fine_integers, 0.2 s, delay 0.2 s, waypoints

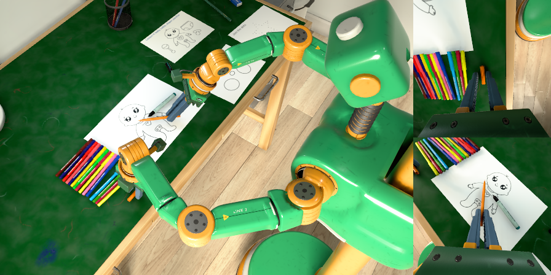R 514 42 787, 40 38 -84, 71 -71 1, 6. L 452 281 768, 16 -6 -99, -99 1 -16, 19. Camera 23 659 1791, 30 -50 -82, -83 -56 4
51418,4193,78651,-26104,-10846,-7910,633,45210,28052,76753,-21463,21819,-2341,1854

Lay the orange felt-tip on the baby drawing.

51418,4181,76451,-26102,-10879,-7948,0,42999,27748,82753,-21454,21809,-2280,7356
